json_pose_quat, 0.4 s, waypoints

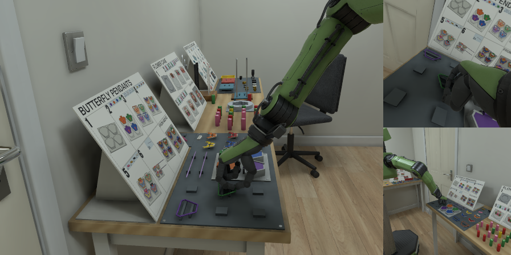R 363 -449 5, 5 19 -98, 96 -26 0, 0, tips 18 38 106, 21 52 108, 7 44 66, -10 42 57. Base. Camera 497 256 421, -5 -94 -32, -100 7 -6
{"arm": {"position": [0.363, -0.449, 0.005], "rotation": [0.060, -0.791, -0.604, -0.077], "gripper": 0.000, "thumb": [0.018, 0.038, 0.106], "index": [0.021, 0.052, 0.108], "middle": [0.007, 0.044, 0.066], "ring": [-0.010, 0.042, 0.057]}, "base": [0.000, 0.000, 0.000]}

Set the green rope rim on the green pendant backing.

{"arm": {"position": [0.363, -0.449, 0.048], "rotation": [0.060, -0.791, -0.604, -0.076], "thumb": [0.019, 0.044, 0.103], "index": [0.021, 0.047, 0.105], "middle": [0.007, 0.045, 0.062], "ring": [-0.010, 0.043, 0.056]}, "base": [0.000, 0.000, -0.001]}
